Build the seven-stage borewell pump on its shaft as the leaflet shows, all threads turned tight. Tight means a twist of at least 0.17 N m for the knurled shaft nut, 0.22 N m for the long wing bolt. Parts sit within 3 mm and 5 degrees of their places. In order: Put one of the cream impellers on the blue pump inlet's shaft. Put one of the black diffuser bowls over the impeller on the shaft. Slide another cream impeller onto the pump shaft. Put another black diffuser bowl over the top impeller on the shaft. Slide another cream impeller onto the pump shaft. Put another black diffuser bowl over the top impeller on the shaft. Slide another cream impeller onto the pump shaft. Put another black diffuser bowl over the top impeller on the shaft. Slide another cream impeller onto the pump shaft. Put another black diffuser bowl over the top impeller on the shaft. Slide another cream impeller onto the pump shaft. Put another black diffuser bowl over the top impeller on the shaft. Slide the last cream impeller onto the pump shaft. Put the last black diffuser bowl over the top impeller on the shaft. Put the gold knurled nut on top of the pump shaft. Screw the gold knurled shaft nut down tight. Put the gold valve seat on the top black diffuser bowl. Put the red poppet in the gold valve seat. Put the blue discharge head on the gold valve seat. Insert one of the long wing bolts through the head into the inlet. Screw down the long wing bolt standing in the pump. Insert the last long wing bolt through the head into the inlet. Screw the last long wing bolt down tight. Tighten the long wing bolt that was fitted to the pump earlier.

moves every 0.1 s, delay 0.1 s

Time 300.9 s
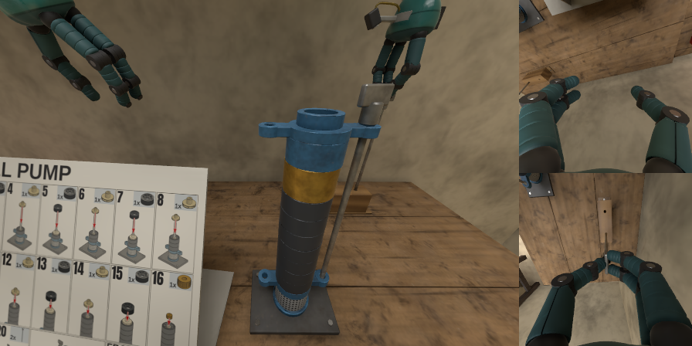C529 R567502352500600501500499600000t500493645i512510646m488509646e586433279 L437505325514593535407500536074t500546645i512455646m488455647e376446253 E500529

R486460493e492481494
R479462490e492481493
R473467487e491481492
R468463485e488477489
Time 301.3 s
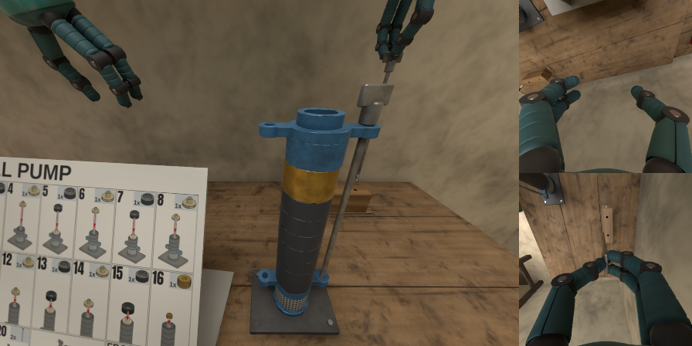C529 R562487349500600500500500600000t500493644i512510646m488509646e583426277 L437505325514593535407500536074t500546645i512455646m488455647e376446254 E500529

R465466483500500500500
R464466483
R464467483501499500500
R464467482
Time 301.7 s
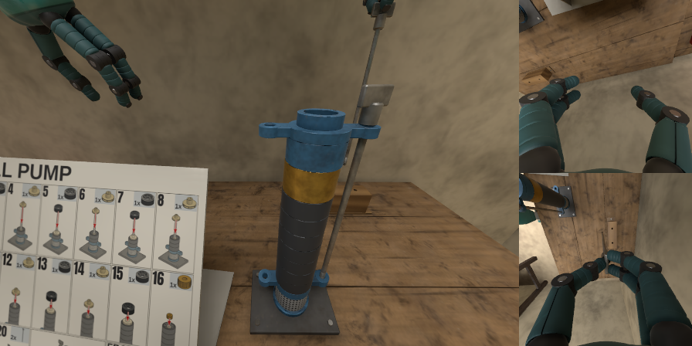C529 R547471342500600501501499600000t500493644i512510646m488509646e578417273 L437505325514593535407500536074t500546645i512455646m488455647e376446253 E500529

R464467481
R464467481e478484491
R464467480e477483490
R465469478501500500500e480485489
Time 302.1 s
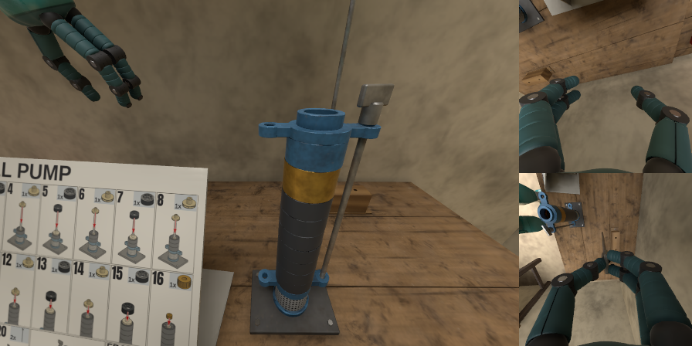C529 R531457334500600502500498600000t500493644i512510646m488509646e569410269 L437505325514593535407500536074t500546645i512455646m488455647e376446253 E500529

R466469476e481486489
R468471472e483485485
R469474468
R472478464
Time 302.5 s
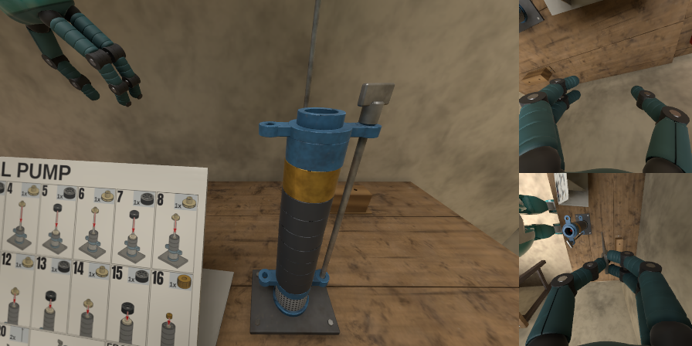C529 R514442321500600504500496600000t500493644i512510646m488509646e559401262 L437505325514593535407500536074t500546645i512455646m488455647e376446253 E500529

R476481462500500500500e500489486
R481484460e507492489
R485488461i500475486e509494490
R489492466500500500500e509496493
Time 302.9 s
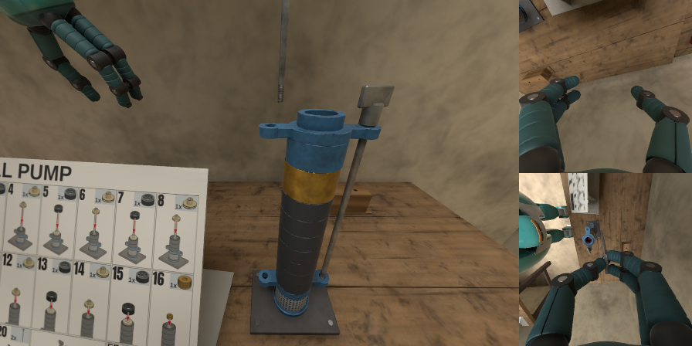C529 R505435306500600504500496600000t500493644i512510646m488509646e560398257 L437505325514593535407500536074t500546645i512455646m488455647e376446253 E500529

R491494473e508498495
R495496483e505499497
R497499491
hold
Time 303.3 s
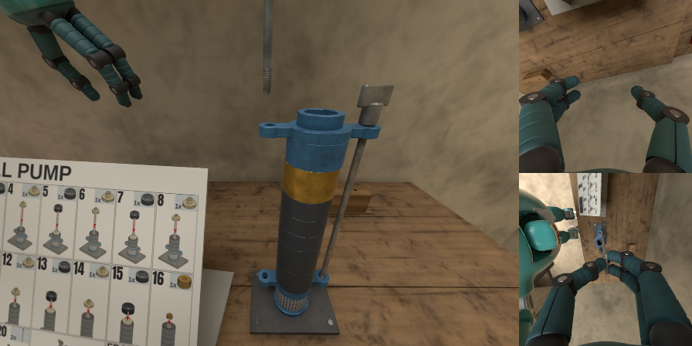C529 R501432294500600505500495600000t500493644i512510646m488509646e563396255 L437505325514593535407500536074t500546645i512455646m488455647e376447254 E500529

hold
hold
R501503500
R501506500
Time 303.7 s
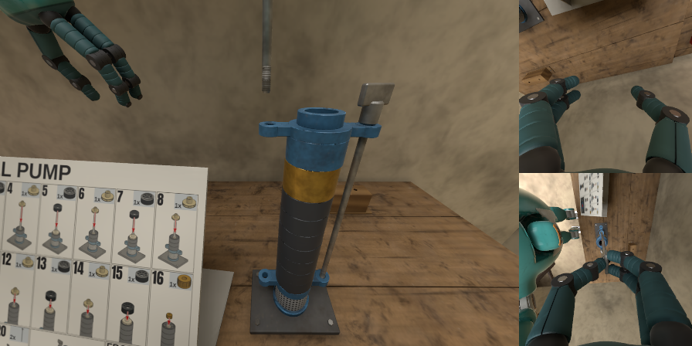C529 R501432293500600505500495600000t500493644i512510646m488509646e563396255 L437505325514593535407500536074t500546645i512455646m488455647e376446253 E500529

R501508500
R501508499
R502509499
R501510500
